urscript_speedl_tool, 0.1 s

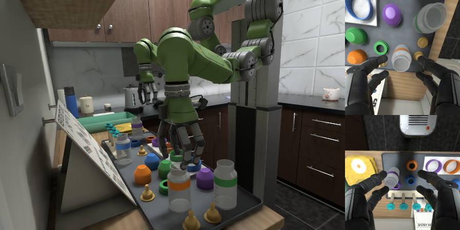R -133 148 1010, 0 100 0, 51 0 -86, 60, tips 18 -38 147, 18 38 146, -18 38 146, -18 -38 146. L 8 210 462, 0 100 0, 55 0 -83, 59, tips 18 37 146, 18 -38 146, -18 -38 146, -18 38 146. Base. Camera 354, -1 22 98, 100 5 0

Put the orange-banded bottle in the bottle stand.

speedl(in_tool([0.000, 0.000, 0.000, 0.00, 0.00, 0.00]), a=5) # right
rq_move(134) # right
set_thumb([0.000, 0.000, 0.000]) # right
set_index([0.000, 0.000, 0.000]) # right
set_middle([0.000, 0.000, 0.000]) # right
set_ring([0.000, 0.000, 0.000]) # right
speedl(in_tool([-0.014, -0.008, 0.130, 0.00, 0.00, 0.00]), a=5) # left
rq_move(135) # left
set_thumb([0.000, 0.000, 0.000]) # left
set_index([0.000, 0.000, 0.000]) # left
set_middle([0.000, 0.000, 0.000]) # left
set_ring([0.000, 0.000, 0.000]) # left
set_base([0.000, 0.000, 0.00])
